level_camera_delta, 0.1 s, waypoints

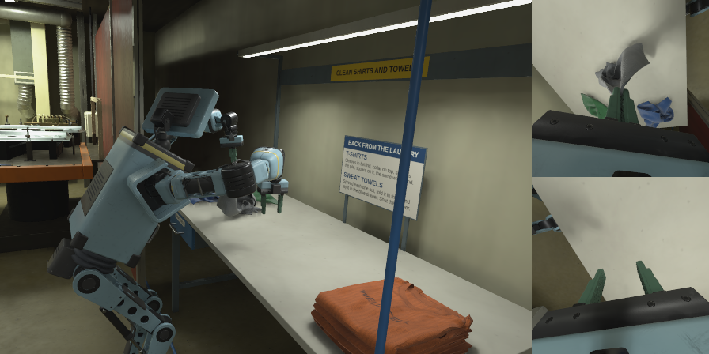R 45 410 1376, 1 100 0, 94 -1 34, 55. L -150 295 1867, 13 98 12, -99 12 11, 3. Base. Camera 1404, 1 20 98, 100 -6 0

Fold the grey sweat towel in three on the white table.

R500500500500500500500 L490488476498496499499 B500500500
